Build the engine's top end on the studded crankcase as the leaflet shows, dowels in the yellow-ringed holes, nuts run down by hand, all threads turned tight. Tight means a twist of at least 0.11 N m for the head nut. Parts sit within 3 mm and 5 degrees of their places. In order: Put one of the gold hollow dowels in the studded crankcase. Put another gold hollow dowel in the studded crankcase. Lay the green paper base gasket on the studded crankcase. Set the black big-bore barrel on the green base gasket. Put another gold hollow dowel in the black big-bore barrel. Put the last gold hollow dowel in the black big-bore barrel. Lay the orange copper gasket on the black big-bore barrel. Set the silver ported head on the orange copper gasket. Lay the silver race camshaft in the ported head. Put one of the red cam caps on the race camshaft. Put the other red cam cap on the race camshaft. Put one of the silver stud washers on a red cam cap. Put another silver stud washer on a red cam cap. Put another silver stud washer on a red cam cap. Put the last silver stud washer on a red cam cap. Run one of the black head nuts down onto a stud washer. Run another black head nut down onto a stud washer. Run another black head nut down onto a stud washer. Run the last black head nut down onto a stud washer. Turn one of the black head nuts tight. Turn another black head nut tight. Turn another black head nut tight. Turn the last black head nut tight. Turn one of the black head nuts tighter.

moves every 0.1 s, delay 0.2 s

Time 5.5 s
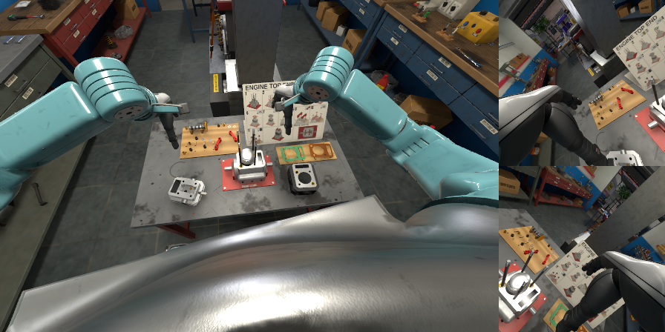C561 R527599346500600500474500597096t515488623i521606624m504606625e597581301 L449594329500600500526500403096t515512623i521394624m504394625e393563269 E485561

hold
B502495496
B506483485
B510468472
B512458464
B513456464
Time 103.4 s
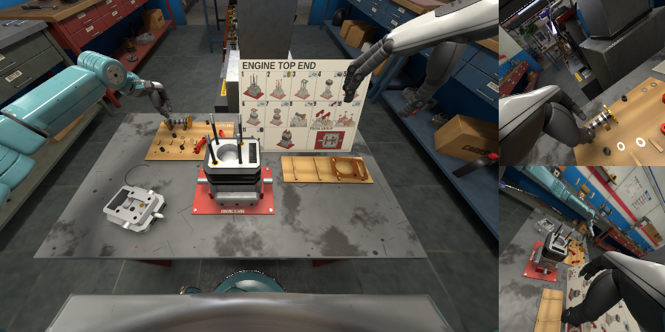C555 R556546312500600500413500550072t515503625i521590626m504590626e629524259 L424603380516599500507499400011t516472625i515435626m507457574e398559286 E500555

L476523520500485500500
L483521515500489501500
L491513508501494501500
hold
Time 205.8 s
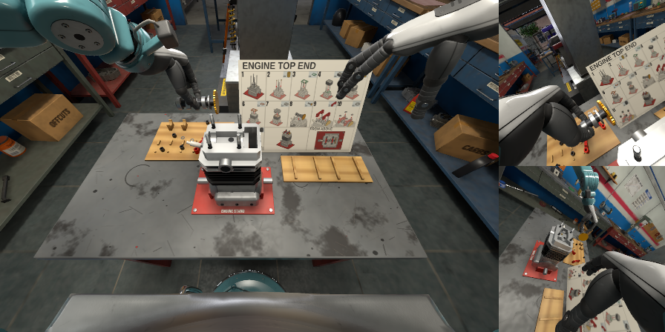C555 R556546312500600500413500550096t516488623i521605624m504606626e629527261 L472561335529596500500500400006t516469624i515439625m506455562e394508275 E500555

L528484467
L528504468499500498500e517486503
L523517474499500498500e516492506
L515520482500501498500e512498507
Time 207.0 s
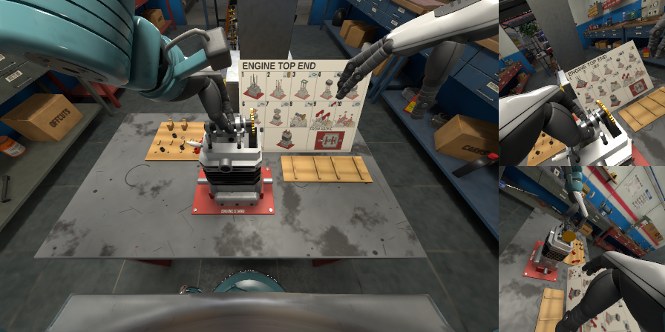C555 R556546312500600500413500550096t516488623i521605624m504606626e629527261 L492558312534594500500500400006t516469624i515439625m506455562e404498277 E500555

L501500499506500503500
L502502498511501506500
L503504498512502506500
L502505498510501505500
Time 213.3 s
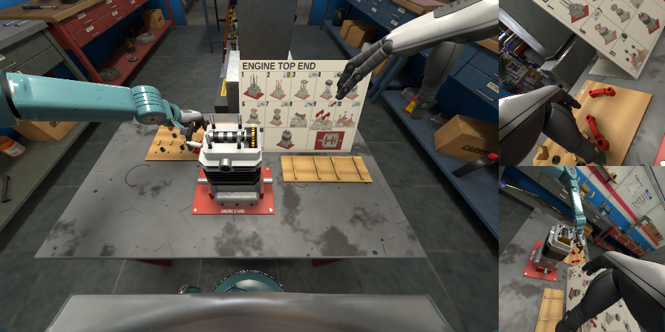C555 R556546312500600500413500550096t516488623i521605624m504606626e629527261 L456614357500600500464500407062t515506625i515400626m506457574e399533289 E500555

hold
hold
L500508500
L500516500
L500518500
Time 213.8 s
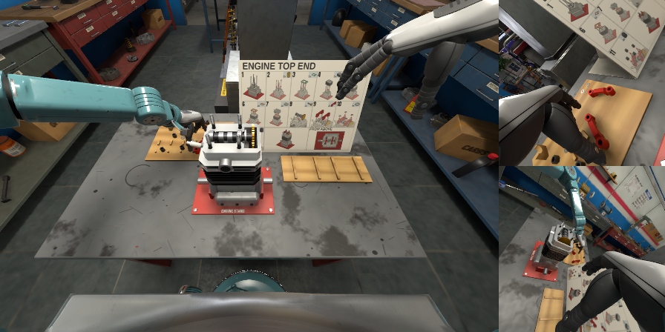C555 R556546312500600500413500550096t516488623i521605624m504606626e629527261 L455614357500600500464500407062t515506625i515400626m506457574e399534290 E500555

L500516500
L500509500
hold
L500500500
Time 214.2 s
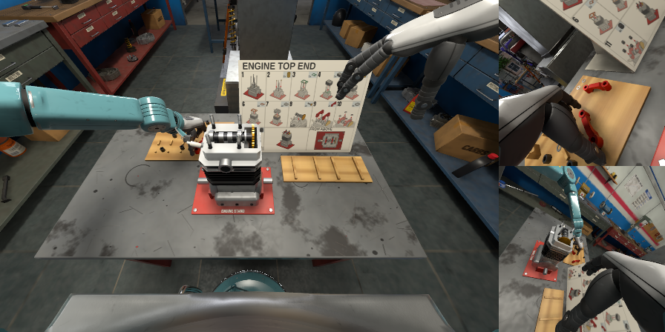C555 R556546312500600500413500550096t516488623i521605624m504606626e629527261 L455621357500600500464500407062t515506625i515400626m506457574e400538290 E500555

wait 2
L500501500t500496500i500502500
hold
L501501500t500496500i500502500
Lt500497500i500503500
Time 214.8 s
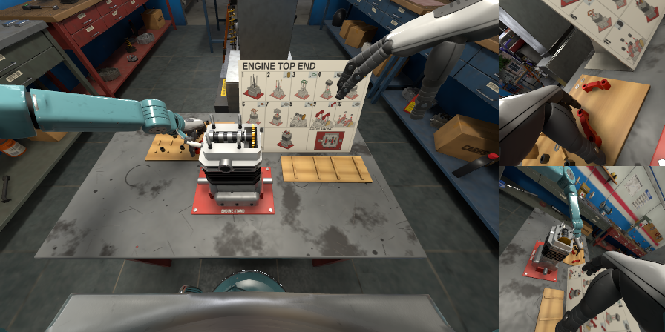C555 R556546312500600500413500550096t516488623i521605624m504606626e629527261 L455622357500600500464500407059t515504625i515402626m506457574e400538290 E500555

L500500500t500496500i500503500
Li500503500
Lt500497500i500502500
Lt500497500i500503500
Lt500497500
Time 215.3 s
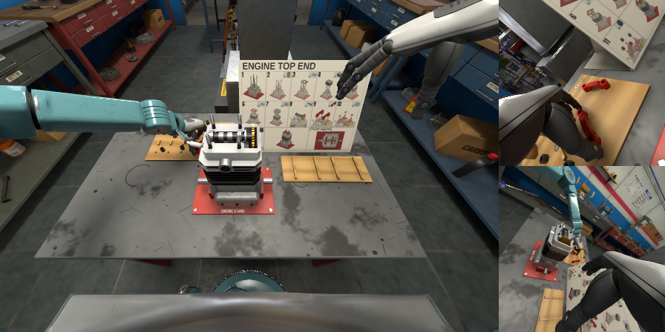C555 R556546312500600500413500550096t516488623i521605624m504606626e629527261 L456622357500600500464500407051t515498625i515407626m506457574e400538291 E500555

Lt500497500i500502500
Lt500499500i501500500
Lt500494500i500506500m500500498
Lt501489500i501511501m500500497
Lt500488500i500512501
Lt500487500i500513501m500500497
Li500513500m500500497
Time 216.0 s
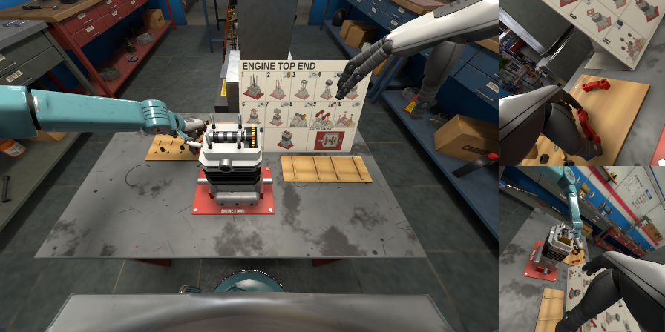C555 R556546312500600500413500550096t516488623i521605624m504606626e629527261 L456622357500600500464500407047t515495625i515409626m506457572e400538291 E500555

Lm500500497
Lt501487500i501513500m500500497
Lm500500497
L500499500
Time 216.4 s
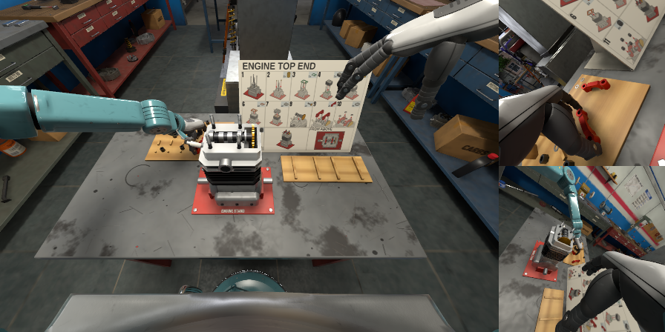C555 R556546312500600500413500550096t516488623i521605624m504606626e629527261 L456622357500600500464500407047t515495625i515410626m506457569e400538291 E500555

L500494500m500500497
L500488500e499490499
L502480499e499484498
L504473497m500499498
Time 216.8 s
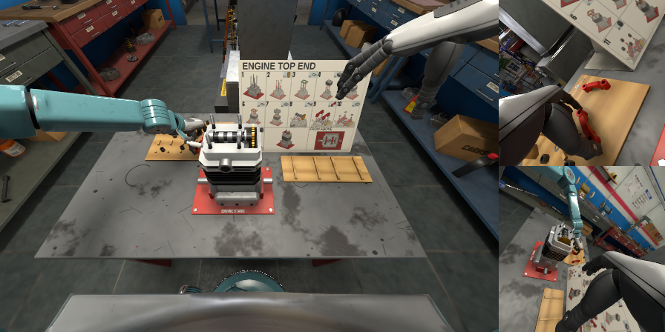C555 R556546312500600500413500550096t516488623i521605624m504606626e629527261 L456620357500600500464500407047t515495625i515410626m506457565e400537290 E500555

L507464493500498500500
L510457488500497500500
L513453485500497500500e499473493
L515452484500496500500
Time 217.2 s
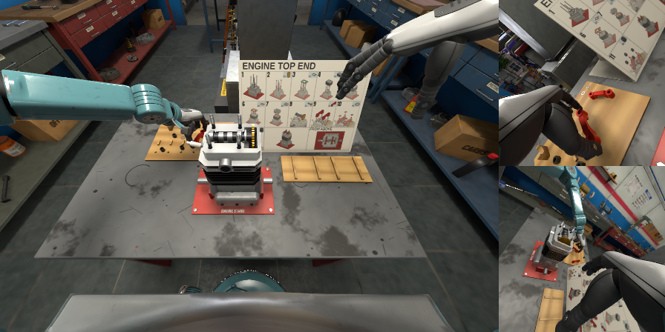C555 R556546312500600500413500550096t516488623i521605624m504606626e629527261 L458607355500600500466500406047t515495625i515410626m506456563e398528288 E500555

L517453482499495500500
L519455480499495500500
L520455479500496500500e509472494
L520455479500495500500e510471493
